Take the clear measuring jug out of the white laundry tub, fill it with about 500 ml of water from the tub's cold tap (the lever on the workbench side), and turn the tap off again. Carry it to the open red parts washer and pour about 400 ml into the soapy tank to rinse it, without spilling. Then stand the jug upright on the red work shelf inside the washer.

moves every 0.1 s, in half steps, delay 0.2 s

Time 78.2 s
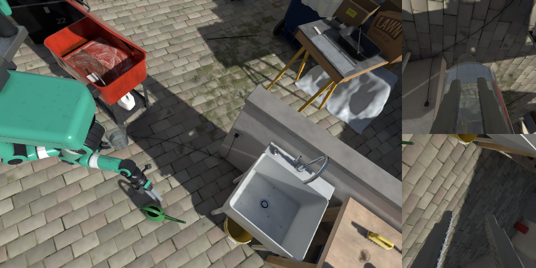C563 R477785297553575459571435472044e388731334 L396820382539584537431501573022e325741335

B537563478
B538565478
B539566478
B540568478
B540568477
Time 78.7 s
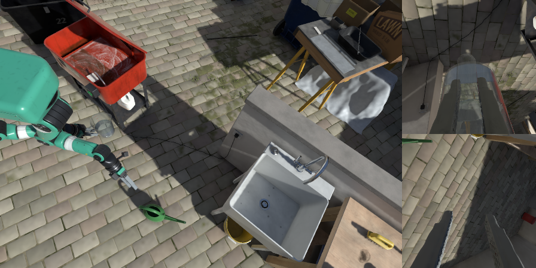C563 R444785312549575455568435467044e359731355 L370820402542584534437501578022e296741360

B540569477
B541569476
B541570476
B541569476
B540569477
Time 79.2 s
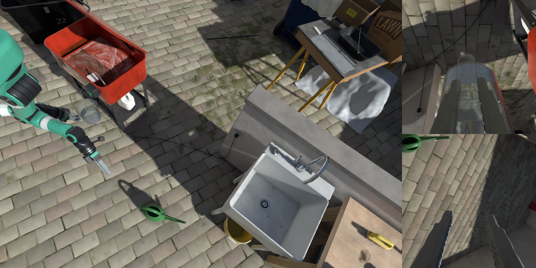C563 R409785330545575451565435461044e328731380 L343820427545584530443501582022e266741391

B540568477
B540568478
B539566478
B538565478
B537563478
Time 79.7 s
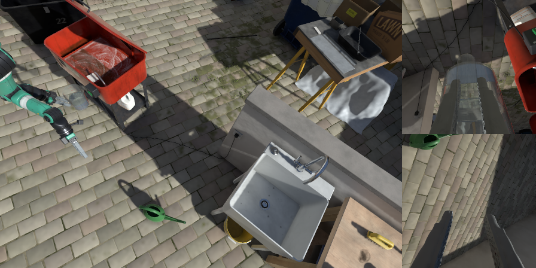C563 R376785352541575448562435456044e300731408 L319820453547584526450501587022e239741424

B536562479
B535559480
B533557481
B532554482
B530552483
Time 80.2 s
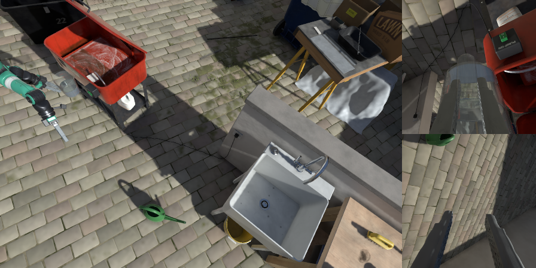C563 R348785373537575445559435452044e276731435 L298820478549584523457501590022e216741456

B528549483
B526546484
B525543486
B523539487
B521536488
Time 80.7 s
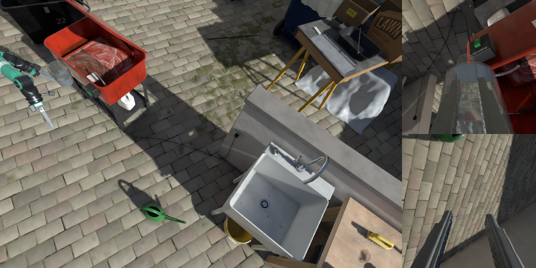C563 R327785391534574443556435448044e258731459 L284820500550584520463501593022e200741483

B518532489
B516528491
B513524492
B511520493
B509516494
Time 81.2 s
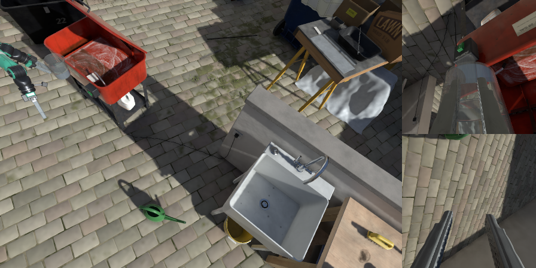C563 R314785404532574441554435446044e247731475 L274820514551584518466501594022e189741502

B507512496
B505508498
hold
hold
hold
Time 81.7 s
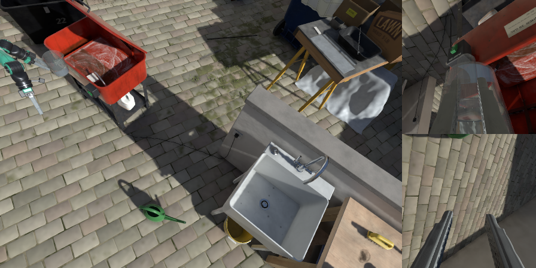C563 R309785410531574441553435445044e242731483 L271820520551584517468501595022e185741510

hold
hold
L500496500 B502501500
B509503500
B520507500
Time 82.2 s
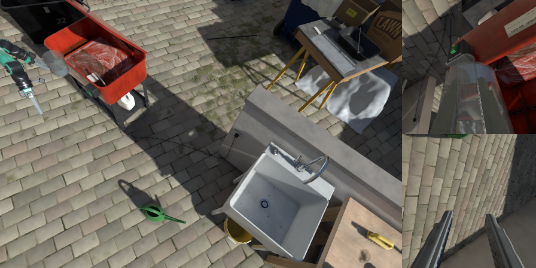C563 R309785410531574441553435445044e242731483 L271820520551584517468501595022e185741510

B532511500
B542514501
B550517501
B557519501
B563521500
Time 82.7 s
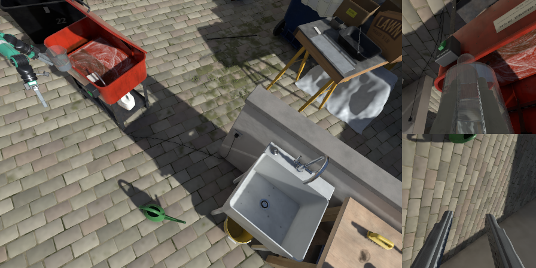C563 R312785424531574441553435446044e244731495 L274820535551584517467501595022e187741522

B566522501
B567522501
B566522501
B562521500
B557519500
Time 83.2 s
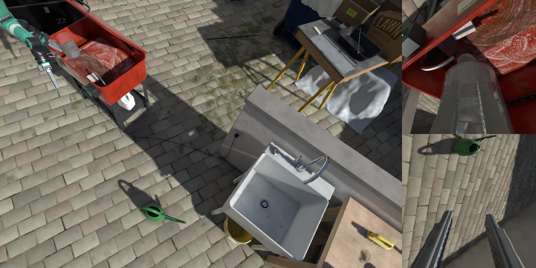C563 R319785458531574441553435446044e251731528 L280820569551584517467501594022e194741555

B549516501
B541514501
B531511500
B520507500
hold
